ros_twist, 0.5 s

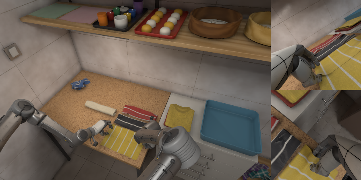R 660 -141 834, 0 73 -68, 7 -68 -73, 24, tips 15 31 134, 26 70 137, 7 71 135, -11 43 69. L 651 98 829, 36 -16 -92, -92 11 -38, 28, tips 15 -28 134, 25 -73 136, 7 -73 135, -11 -44 69. Base. Camera 176 -370 1806, 64 33 -69, 41 -91 -5

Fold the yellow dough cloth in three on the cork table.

right_twist: {linear: {x: 0.000, y: -0.002, z: 0.000}, angular: {x: 0.00, y: 0.00, z: 0.00}}
right_gripper: {position: 0.026}
right_thumb: {thumb_x: 0.000, thumb_y: 0.002, thumb_z: 0.000}
right_index: {index_x: -0.002, index_y: -0.003, index_z: -0.003}
right_middle: {middle_x: 0.001, middle_y: -0.002, middle_z: -0.001}
right_ring: {ring_x: 0.000, ring_y: 0.000, ring_z: 0.000}
left_twist: {linear: {x: -0.002, y: 0.001, z: 0.002}, angular: {x: 0.00, y: 0.00, z: 0.00}}
left_gripper: {position: 0.032}
left_thumb: {thumb_x: 0.000, thumb_y: -0.003, thumb_z: 0.000}
left_index: {index_x: 0.000, index_y: 0.001, index_z: -0.002}
left_middle: {middle_x: 0.000, middle_y: 0.002, middle_z: -0.001}
left_ring: {ring_x: 0.000, ring_y: 0.000, ring_z: 0.002}
cmd_vel: {linear: {x: 0.000, y: 0.000}, angular: {z: 0.000}}
